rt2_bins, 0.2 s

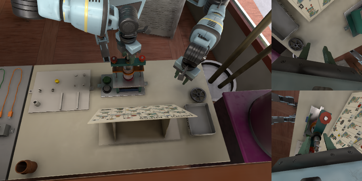R 440 -54 254, 0 -1 -100, 94 33 0, 44. L 567 187 140, 0 0 -100, -90 -43 0, 43. Base. Camera 883 -199 866, -40 18 -90, 33 94 4

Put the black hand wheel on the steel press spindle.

0 129 128 148 128 128 128 152 138 144 117 128 128 128 155 128 128 128
